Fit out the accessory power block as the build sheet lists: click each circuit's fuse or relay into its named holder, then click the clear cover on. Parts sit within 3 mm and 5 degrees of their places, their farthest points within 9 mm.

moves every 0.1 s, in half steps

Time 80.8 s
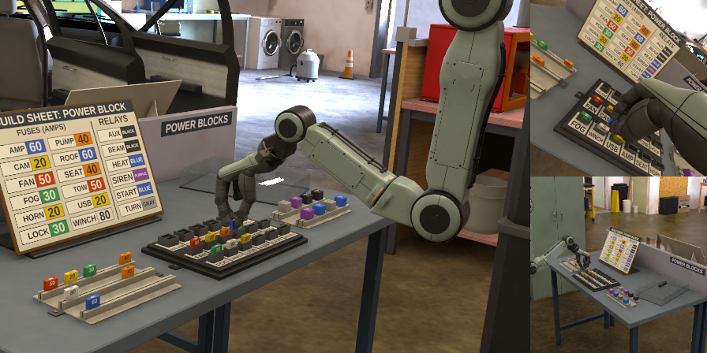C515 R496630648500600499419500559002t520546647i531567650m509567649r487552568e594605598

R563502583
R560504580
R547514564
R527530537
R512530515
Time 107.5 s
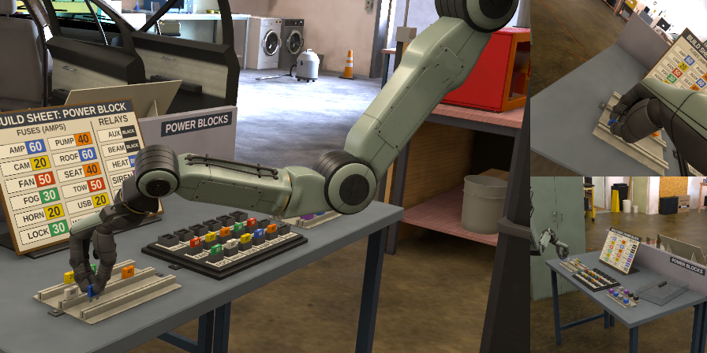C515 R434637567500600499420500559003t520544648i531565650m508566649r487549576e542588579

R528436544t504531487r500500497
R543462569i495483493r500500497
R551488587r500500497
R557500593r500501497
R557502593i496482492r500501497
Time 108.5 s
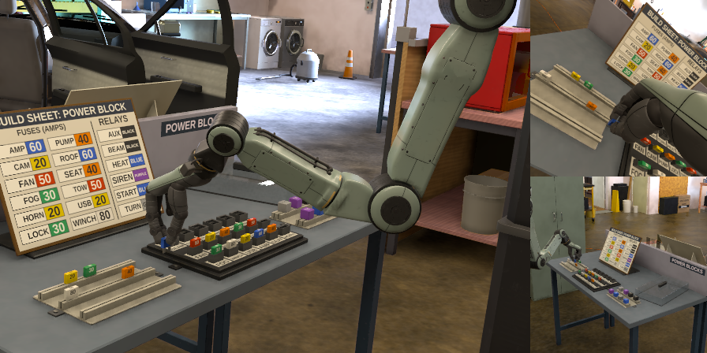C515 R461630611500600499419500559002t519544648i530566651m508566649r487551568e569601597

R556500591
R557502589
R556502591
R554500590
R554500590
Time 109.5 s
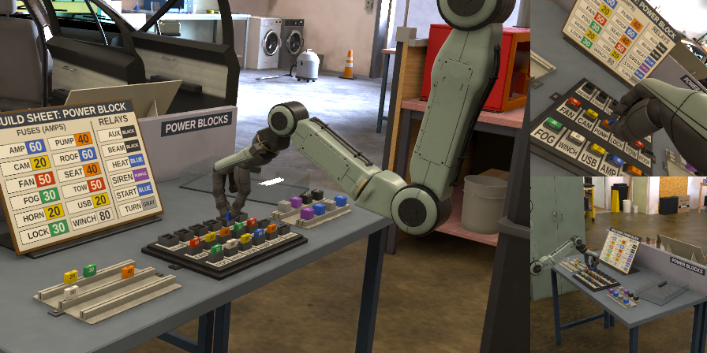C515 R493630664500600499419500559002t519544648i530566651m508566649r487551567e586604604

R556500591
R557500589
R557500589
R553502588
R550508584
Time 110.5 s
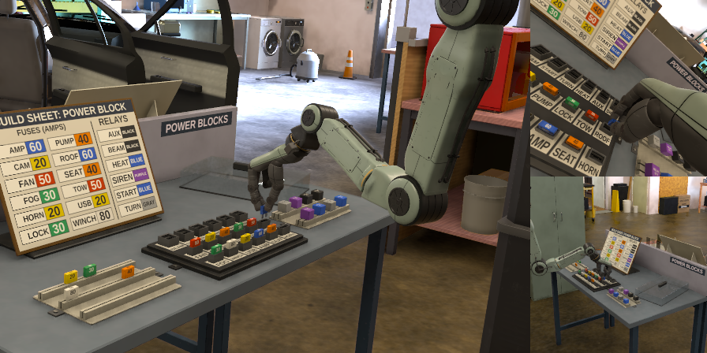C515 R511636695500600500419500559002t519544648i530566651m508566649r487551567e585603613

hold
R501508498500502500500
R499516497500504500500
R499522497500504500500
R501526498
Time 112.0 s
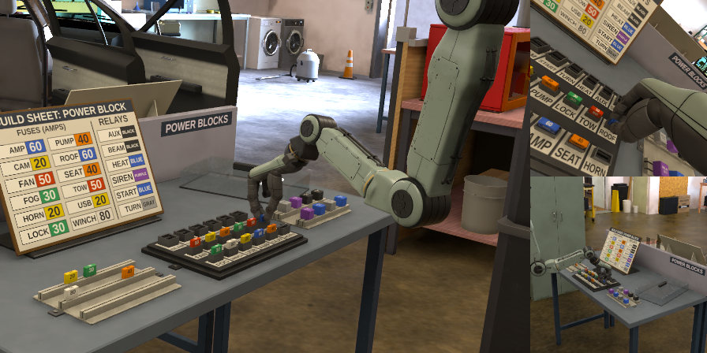C515 R512642695500600500421500561002t519544648i530565651m508566649r487551567e586603611

Rt500499500i500499500m500499500
Ri499500500m500501500
Ri499501500
R501500498t500500499m500501499
Ri500501499
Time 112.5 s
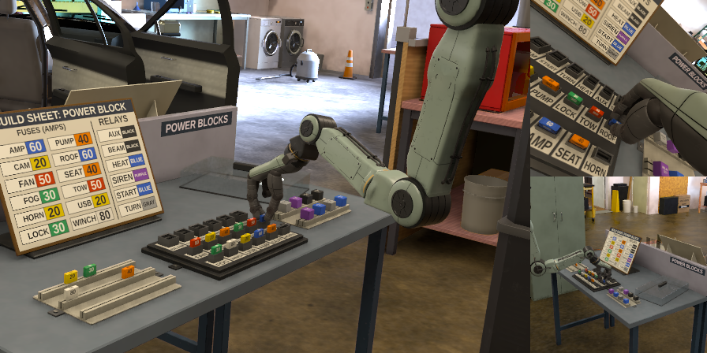C515 R511642694500600500421500561007t519542648i530568651m508568650r487551567e586603611

Rt501495500i500506500m500505500r500500501
Rt501491501i500510499m500509500r500498506
Ri501511499m500509500r500499506
Rt500497500i501505499m500505500r500499507
Rr500499506
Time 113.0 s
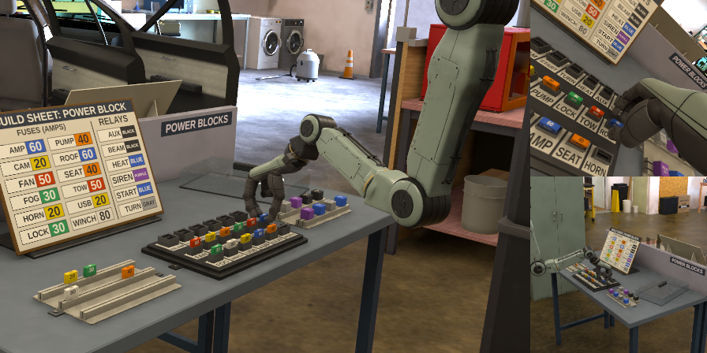C515 R511642694500600500421500561025t520534649i531578650m508578649r487549575e586603611

Rr500499505
R498486499r500500503
R495462496
R480456480r500500501
R454468451
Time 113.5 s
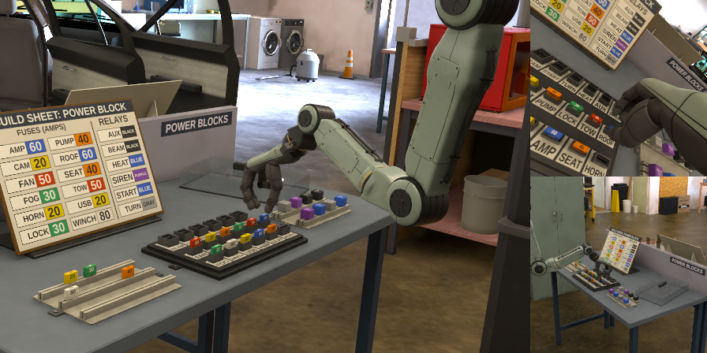C515 R510635693500600500421500561024t520535648i531578650m508578649r487549579e585603612

R436486432
R430496423
R430500423
R429502425
R429502425
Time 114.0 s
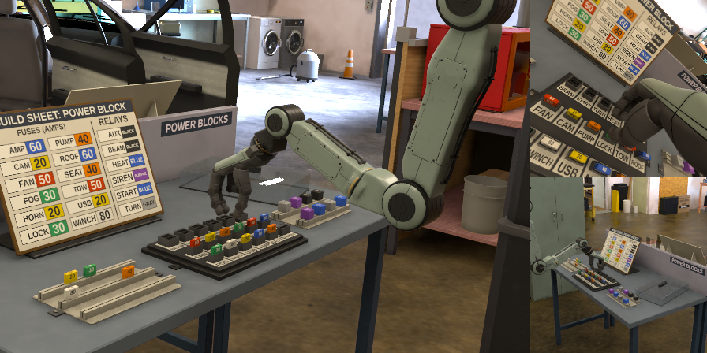C515 R489634670500600500421500561024t519535648i531578650m508578649r487548580e582603608

R429500425
R429500425499498502500
R431500426
R431500426
R429500425
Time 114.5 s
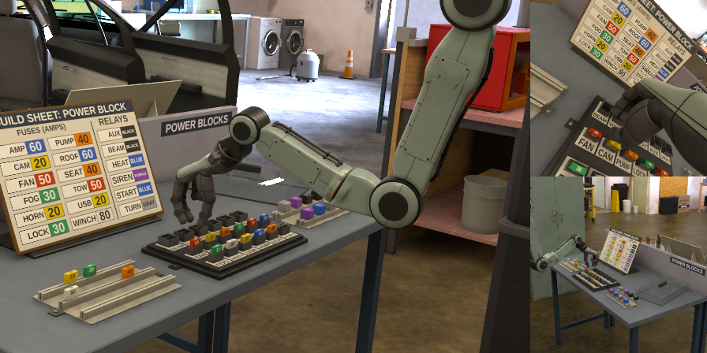C515 R470634649500600500420500561024t519535648i531578650m508578649r487548580e574602606

R429502425
R429500425
R431500426
R431500426
R431500426
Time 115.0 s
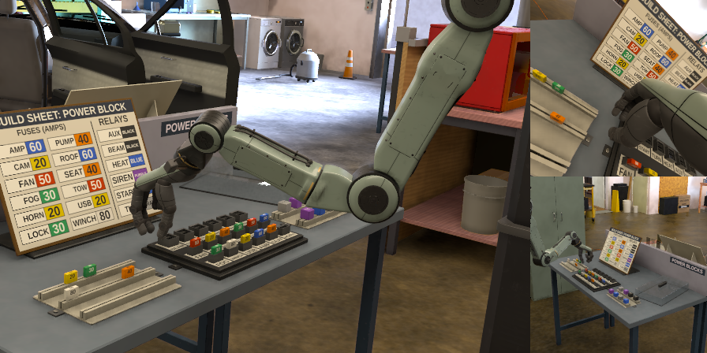C515 R452634630500600500420500561024t519535648i531578650m508578649r487548580e561599602

R429500425
R429500425
R429500425
R431500426
R430500423
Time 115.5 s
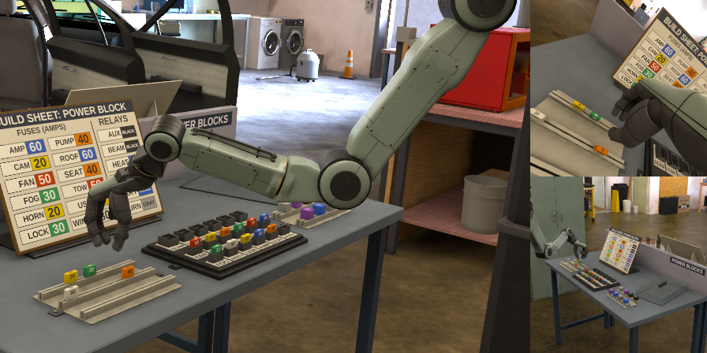C515 R432634609500600500420500561024t519535648i531578650m508578649r487548580e544591596

R431502426499498502500
R434508429
R448518445
R471530468
R491530490
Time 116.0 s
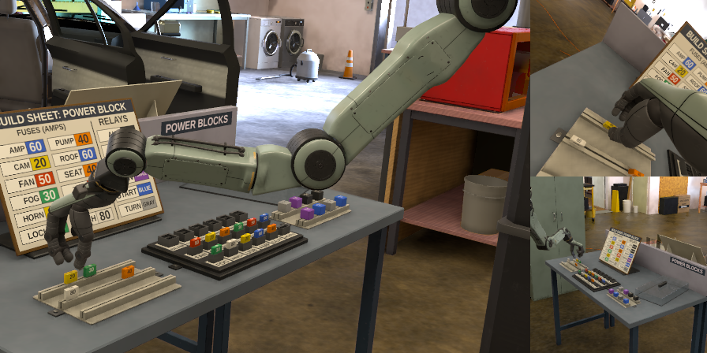C515 R417640592500600500420500560024t520535648i531578650m508578649r487548580e530580589

R500514500
hold
hold
hold
R499514502500502500500t500502500i500498500m500497500
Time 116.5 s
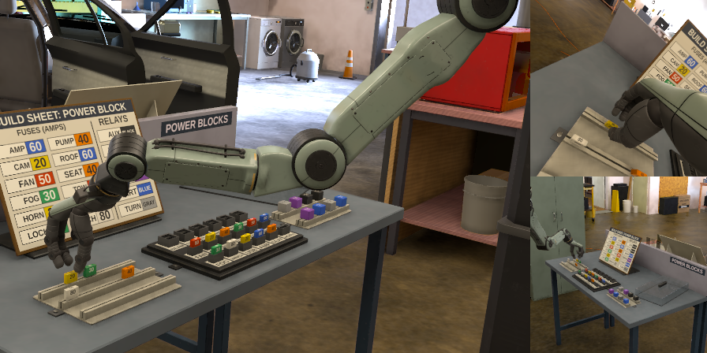C515 R417641593499600500420500560024t520535648i531578650m508578649r487548580e530580589

R501526503t500504500i500496500m500496500
R501524503500502500500m500496500
R500514500t500503500i500496500m500496500
R500506500t500503500i500496500m500496500
Rt500503500i500496500m500496500
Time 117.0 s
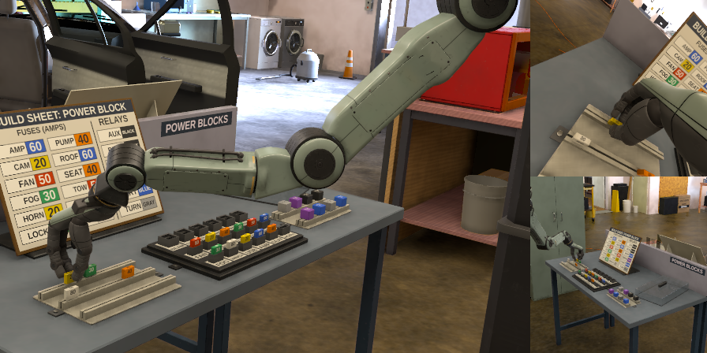C515 R417645593500600500421500561013t520540648i531572650m508571649r487548580e529580589

Rt500503500i500496500m500496500
Rt500503500i500496500m500496500
Rt500503500i500496500m500496500
R500496500t500501500i500495500m500496500
R500472500t500505499i499498499m500498499
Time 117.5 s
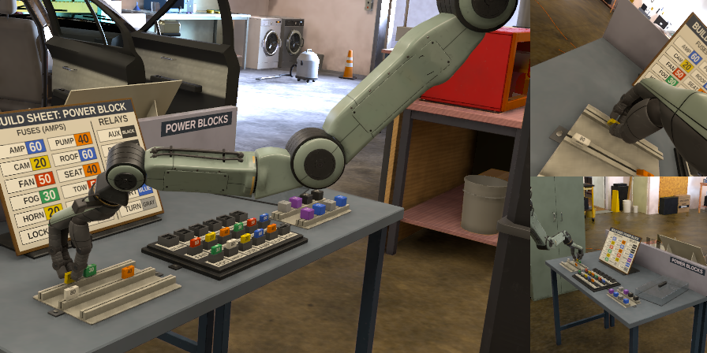C515 R417645593500600500421500561006t520542649i531567650m508567650r487548580e529580589

R504446501t501518494i498493497m500493496r500500497
R522434516t503529488i497489495m499488493r500500496
R541438534t504530487i497486494m499486493
R560462552t504530487i497484493m498485492r500500497
R575488568r500500497
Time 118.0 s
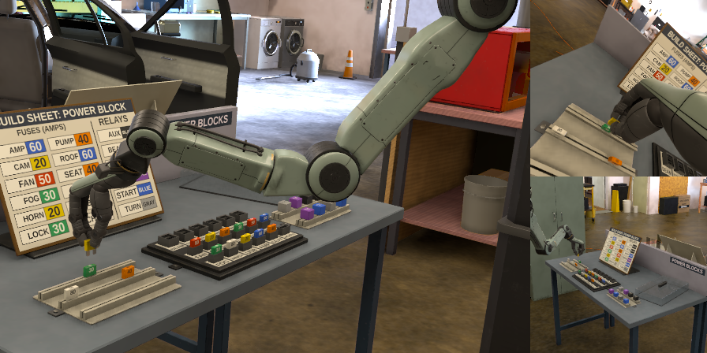C515 R425630600499600500421499561003t520545648i530567650m508566649r487548575e537586592

R582502573r500500497
R584502573r500501497
R584502573501498498500r500501497
R582502573
R582502573m501486493r500501497
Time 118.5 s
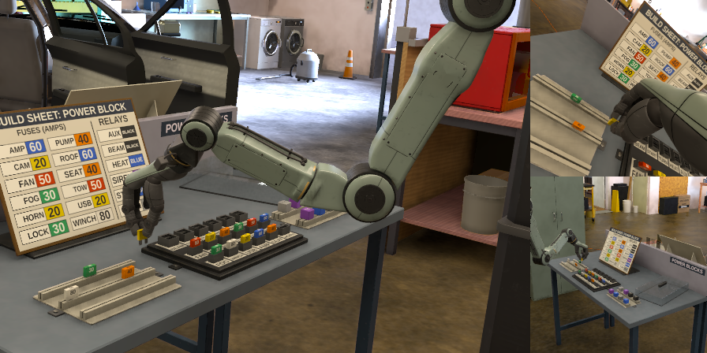C515 R450630622499600500420499560002t519545648i529567650m506566649r487549570e558597599

R585502571
R583502571
R583502571t503529487r499502499
R583500571501500498500
R581500570
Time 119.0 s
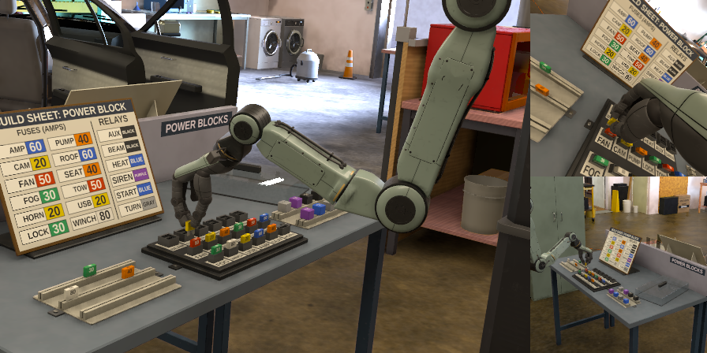C515 R473630641499600500420500560002t520545648i530567650m509566649r486552568e576603603

R580502572
R581502570
R581500570
R581500570501498498500
R583500571
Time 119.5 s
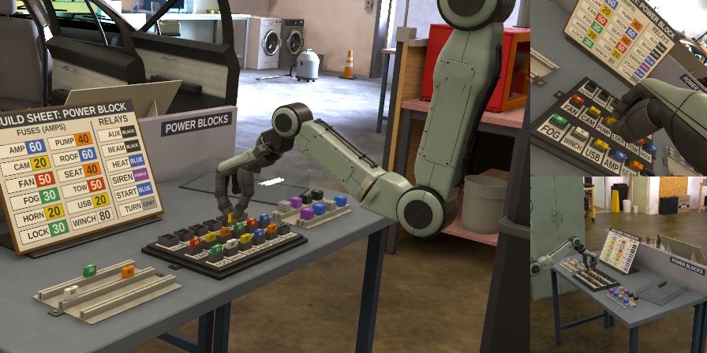C515 R493631659499600500419500559002t520545648i530567650m509566649r486552568e588604602

R583500571
R581500570
R581502570
R579504569
R576506566
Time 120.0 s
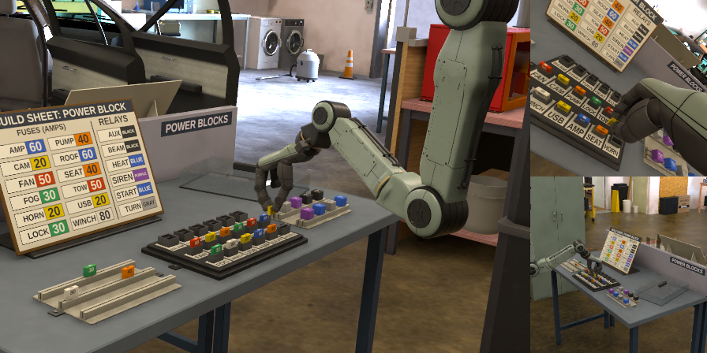C515 R518631681499600500419500559002t520545648i530567650m509566649r486552568e592605602

R553520547501500498500
R527532525t503529488i498485494m498485492
R509526510
hold
hold
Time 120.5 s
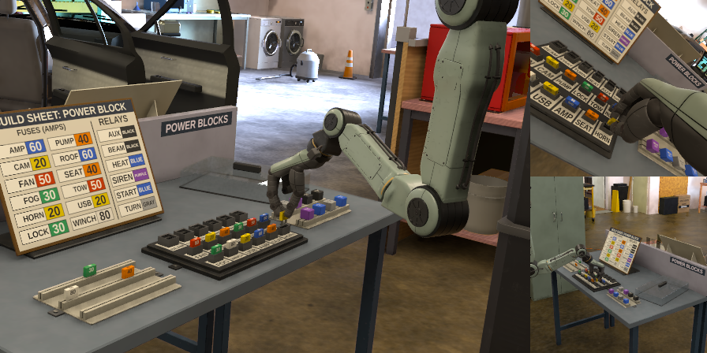C515 R524636686500600500419500559002t520545648i530567650m509566649r486552568e593605602

hold
R500506500500502500500
R503514499500504500500
R503520499500504500500
R500524500
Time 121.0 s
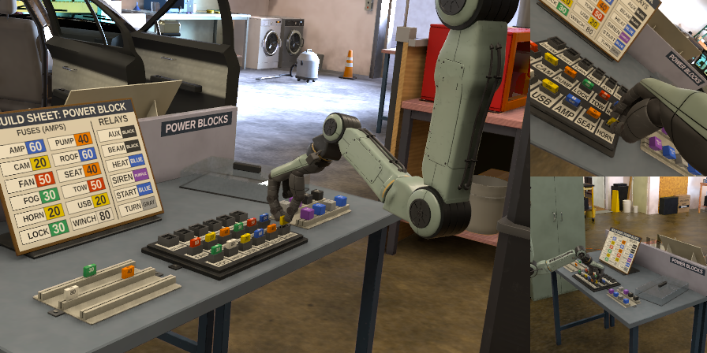C515 R524639686500600499421500561002t520545648i530567650m509566649r486552568e594605601

R500530500
R503542499
R503546499
R504546499
R503512499
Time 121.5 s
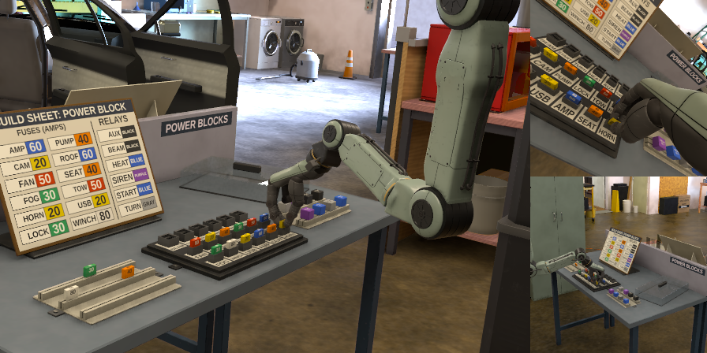C515 R524642686499600500421499561002t519545648i530566649m509566648r486552568e594605600

R503498499
R501496498
R501496498
hold
hold
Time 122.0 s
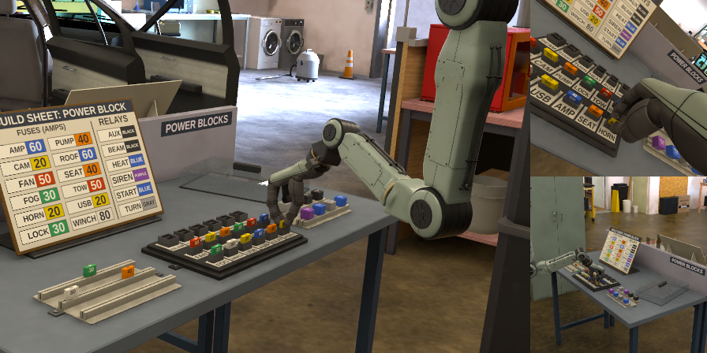C515 R524642686500600500421500561003t519545648i530566650m509567649r486552568e594605600

Rt503523491i498489496m498489495
Rt501508498i499496499m499496499
Rt500499500i500501500m501500500
Rm501501500
Rt500500499
Rt500500499i500500499m500501499
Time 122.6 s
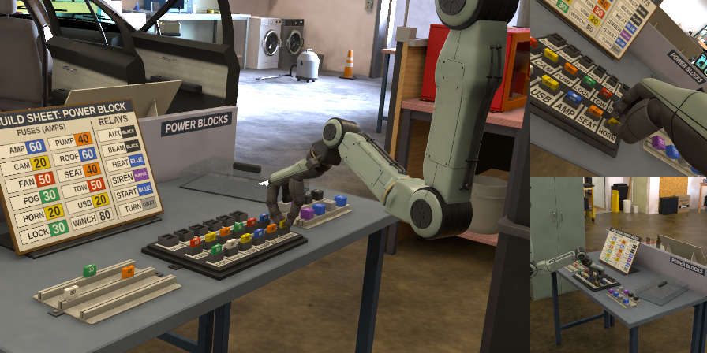C515 R524642686500600500421500561007t519542648i531568650m510569650r486552568e594605600

Rt500498500i500503500m500502499
Rt500493500i500508499m499507499r500498503
Rt500490500i500511500m499510500r501497507
Rt500489501i500511501m499511501r501497508
Rt500489501i500511501m499511501r500499507
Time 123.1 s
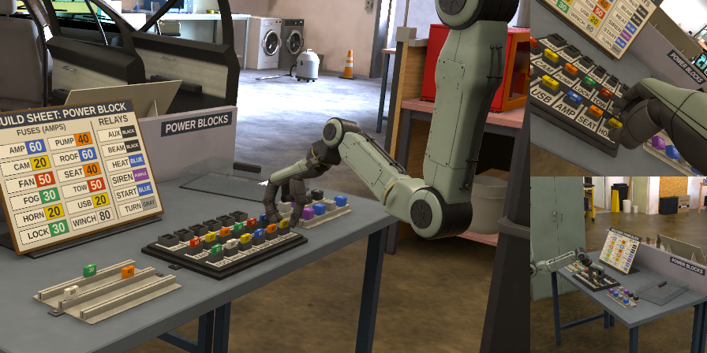C515 R524642686500600500421500561031t519531648i531581650m509581649r487549575e594605600

Rr500500505
Rr500500503
Rm500502500
hold
Rr500500501
R500496500
R499476502
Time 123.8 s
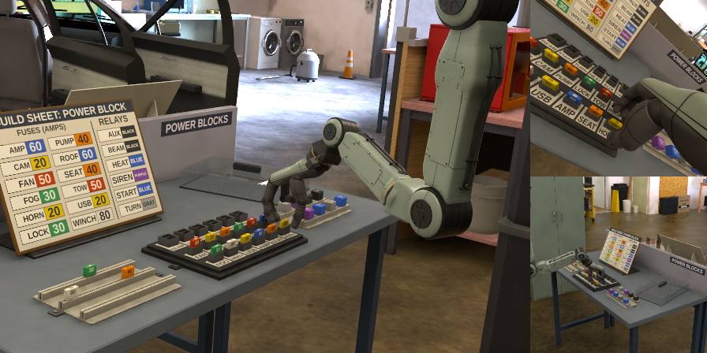C515 R524641686500600500421500561042t519525649i531586650m508587650r487549580e594605600

R498456510500496500500
R495454537500486500500
R489462566500476500500
R486472580498470499500
R487480581500468500500
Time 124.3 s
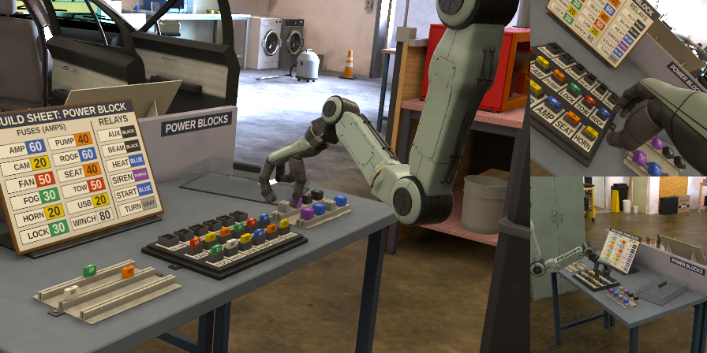C515 R522631698500600499412500547042t519525649i531587650m508587650r487549580e586603616

R490484562500476500500
R494488540500484500500
R498494518
hold
hold
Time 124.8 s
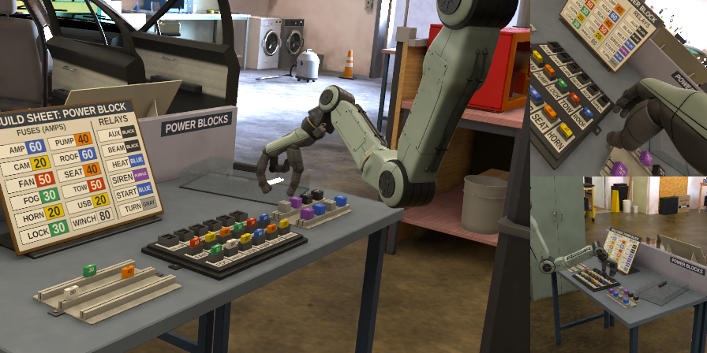C515 R520628708500600499406500535042t519525649i531587650m508587650r487549580e582599628

R500500500 B501500499
B505500493
B514500480
R499502502 B524499466
R498504506 B531499456
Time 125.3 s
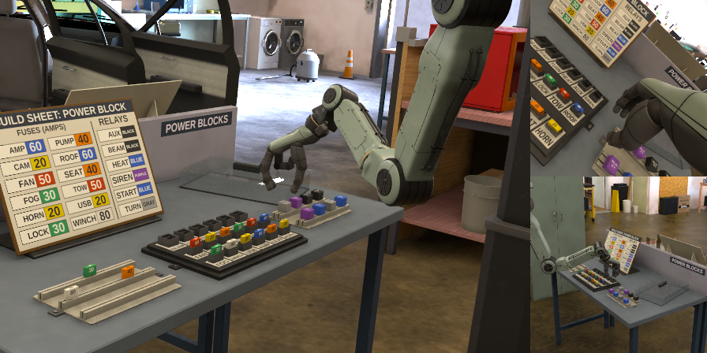C515 R523628714500600500408500539042t519525649i531587650m508587650r487549580e581599633

B536499451
B539498447
B538498446
B534499452
B527499462
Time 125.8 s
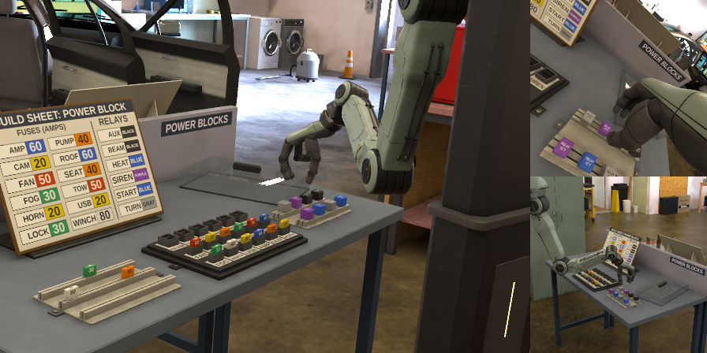C515 R535629744500600499417500556042t519525649i531587650m508587650r487549580e576599652

B520499471
B510500485
R499496496
hold
hold
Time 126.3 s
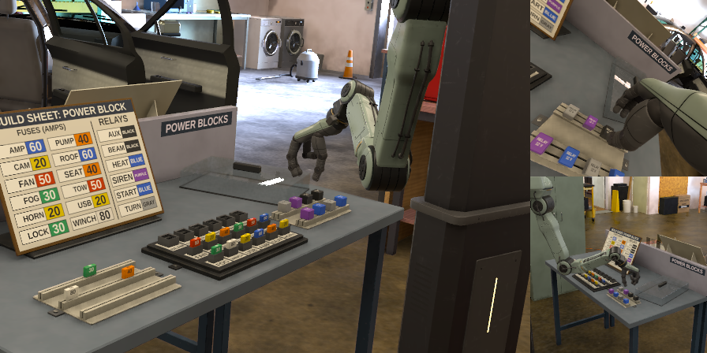C515 R541628753500600499421500562042t519525649i531587650m508587650r487549580e576599658

hold
hold
hold
hold
R501502498
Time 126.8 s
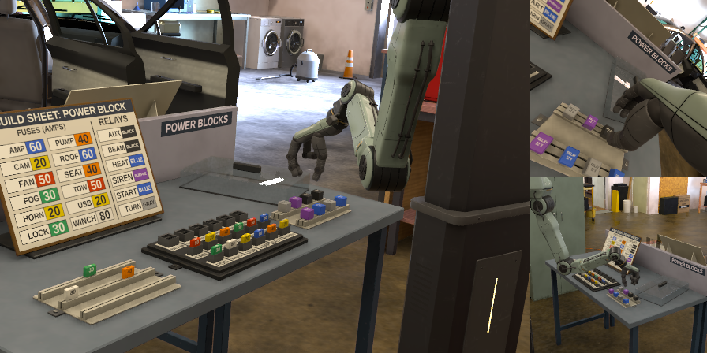C515 R541628753500600500422500562042t519525649i531587650m508587650r487549580e576599657

R502524505500498500500
R505546510
R504550512500498500500
R505542510502496501500
R505522504
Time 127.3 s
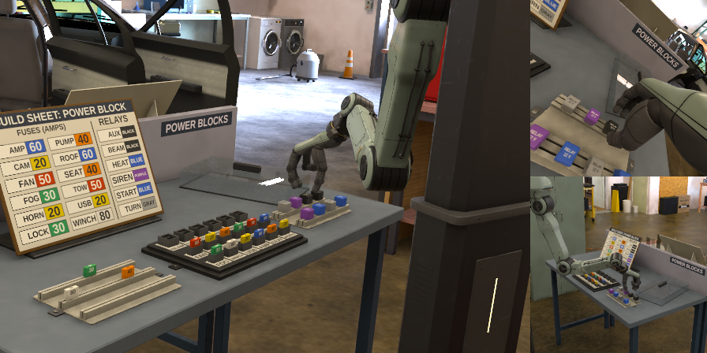C515 R542639755500600500420500560042t519525649i531587650m508587650r487549580e576599657

R502506501
hold
hold
R502516501t500503500i500497500m500498500
R504532501500498500500t500506500i500494500m500495500
